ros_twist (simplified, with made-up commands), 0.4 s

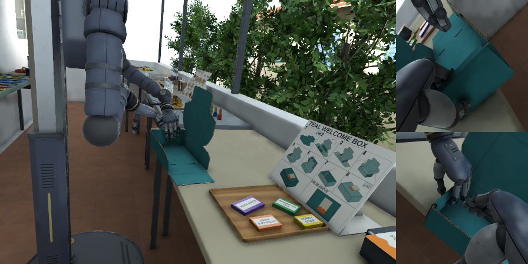R 248 41 903, 15 21 -97, 95 24 20, 96, tips 16 -12 123, 21 106 124, 4 106 125, -12 107 122, -28 103 103. L 368 118 835, 12 -16 -98, 10 98 -15, 3, tips 16 -46 121, 21 -65 125, 4 -64 125, -13 -63 121, -27 -64 109. Base. Camera 35 -1048 1234, 37 89 -28, 93 -35 11

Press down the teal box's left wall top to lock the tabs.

right_twist: {linear: {x: 0.033, y: 0.142, z: -0.035}, angular: {x: 0.04, y: -0.07, z: -0.03}}
right_gripper: {position: 0.096}
right_thumb: {thumb_x: 0.000, thumb_y: 0.000, thumb_z: 0.000}
right_index: {index_x: 0.000, index_y: 0.000, index_z: 0.000}
right_middle: {middle_x: 0.000, middle_y: 0.000, middle_z: 0.000}
right_ring: {ring_x: 0.000, ring_y: 0.000, ring_z: 0.000}
right_little: {little_x: 0.000, little_y: 0.000, little_z: 0.000}
left_twist: {linear: {x: 0.000, y: 0.000, z: 0.000}, angular: {x: 0.00, y: 0.00, z: 0.00}}
left_gripper: {position: 0.000}
left_thumb: {thumb_x: 0.000, thumb_y: 0.000, thumb_z: 0.000}
left_index: {index_x: 0.000, index_y: 0.000, index_z: 0.000}
left_middle: {middle_x: 0.000, middle_y: 0.000, middle_z: 0.000}
left_ring: {ring_x: 0.000, ring_y: 0.000, ring_z: 0.000}
left_little: {little_x: 0.000, little_y: 0.000, little_z: 0.000}
cmd_vel: {linear: {x: 0.000, y: 0.000}, angular: {z: 0.000}}
